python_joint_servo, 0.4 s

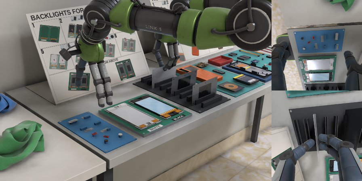R joints -17 8 74 -16 -44 -156, 556 -97 877, 0 0 -100, -100 0 0, 10, tips 0 -14 145, 12 13 146, -12 13 147. L joints 21 -12 105 22 -59 145, 431 319 933, -1 0 -100, 99 -15 -1, 126, tips 0 75 145, 12 -74 147, -12 -74 147. Torso joints 812. Base. Camera -379 924 1366, 67 -63 -39, -68 -73 3
right.servo_j([-0.298, 0.137, 1.292, -0.275, -0.772, -2.716])
right.gripper.move(0.010)
right.move_thumb(0.000, -0.014, 0.145)
right.move_index(0.012, 0.013, 0.146)
right.move_middle(-0.012, 0.013, 0.147)
left.servo_j([0.368, -0.216, 1.835, 0.379, -1.026, 2.525])
left.gripper.move(0.126)
left.move_thumb(0.000, 0.075, 0.145)
left.move_index(0.012, -0.074, 0.147)
left.move_middle(-0.012, -0.074, 0.147)
torso.move(0.812)
base.move(0.000, 0.000, 0.000)

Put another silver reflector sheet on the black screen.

right.servo_j([-0.297, 0.137, 1.291, -0.275, -0.770, -2.715])
right.gripper.move(0.000)
right.move_thumb(0.000, -0.009, 0.145)
right.move_index(0.012, 0.009, 0.146)
right.move_middle(-0.012, 0.008, 0.147)
